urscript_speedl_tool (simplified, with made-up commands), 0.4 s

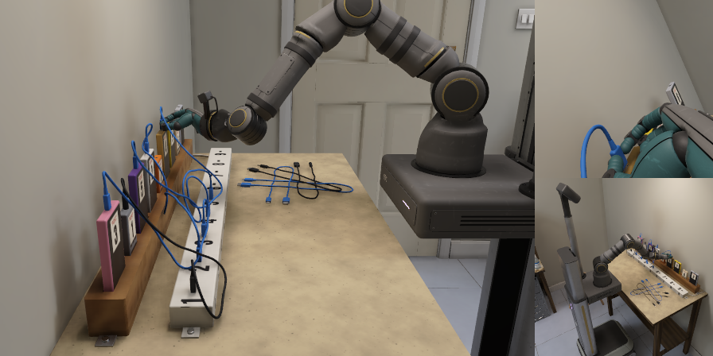R -231 250 1067, -97 25 -5, -8 -11 99, 2, tips 18 30 91, 15 50 91, 6 38 52. Base. Camera 1243, 0 33 95, 100 -1 0

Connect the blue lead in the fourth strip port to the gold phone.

speedl(in_tool([-0.007, -0.001, 0.003, -0.01, 0.00, -0.01]), a=5)
rq_move(255)
set_thumb([0.000, 0.000, 0.000])
set_index([0.000, 0.000, 0.000])
set_middle([0.000, 0.000, 0.000])
set_base([0.000, 0.000, 0.000])
